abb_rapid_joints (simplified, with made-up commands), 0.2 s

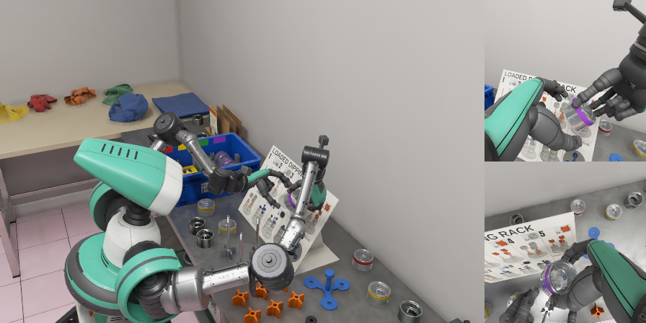R joints 121 29 -71 70 99 -101 94, 589 -66 279, -27 66 -70, 65 -41 -64, 60, tips 14 9 125, 24 84 125, 6 85 125, -10 42 56, -22 42 51. L joints 145 25 -99 118 55 -87 145, 541 -37 288, 63 -41 -65, -73 -61 -32, 74, tips 15 -3 124, 23 -91 125, 7 -91 125, -10 -40 66, -22 -39 59. Torso joints 145. Base. Camera -87 -1046 1059, 38 79 -49, 90 -43 1
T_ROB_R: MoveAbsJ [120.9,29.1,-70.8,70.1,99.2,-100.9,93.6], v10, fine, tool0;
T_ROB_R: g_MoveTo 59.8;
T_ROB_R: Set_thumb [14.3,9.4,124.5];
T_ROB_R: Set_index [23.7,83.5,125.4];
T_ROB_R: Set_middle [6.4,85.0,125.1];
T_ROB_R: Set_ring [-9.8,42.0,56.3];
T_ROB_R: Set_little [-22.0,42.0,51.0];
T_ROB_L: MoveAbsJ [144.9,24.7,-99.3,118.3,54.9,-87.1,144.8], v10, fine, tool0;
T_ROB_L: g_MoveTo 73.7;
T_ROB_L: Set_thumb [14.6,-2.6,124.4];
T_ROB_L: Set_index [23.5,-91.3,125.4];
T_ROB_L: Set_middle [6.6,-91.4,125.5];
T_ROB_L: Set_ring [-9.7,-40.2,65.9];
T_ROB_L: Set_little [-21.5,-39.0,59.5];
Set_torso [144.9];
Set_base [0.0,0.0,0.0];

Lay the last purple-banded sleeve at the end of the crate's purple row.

T_ROB_R: MoveAbsJ [120.9,29.1,-70.8,70.0,99.3,-101.0,93.7], v10, fine, tool0;
T_ROB_R: g_MoveTo 45.4;
T_ROB_R: Set_thumb [16.0,28.9,122.4];
T_ROB_R: Set_index [22.6,72.7,124.4];
T_ROB_R: Set_middle [6.4,74.9,123.2];
T_ROB_R: Set_ring [-9.9,41.8,56.6];
T_ROB_R: Set_little [-21.7,42.0,50.9];
T_ROB_L: MoveAbsJ [144.7,23.9,-99.3,117.8,54.5,-87.4,145.3], v20, fine, tool0;
T_ROB_L: Set_thumb [14.7,-2.7,124.4];
T_ROB_L: Set_index [23.4,-91.0,125.4];
T_ROB_L: Set_middle [6.5,-91.0,125.5];
T_ROB_L: Set_ring [-9.7,-39.7,65.1];
T_ROB_L: Set_little [-21.4,-39.0,59.5];
Set_base [0.0,0.2,0.0];
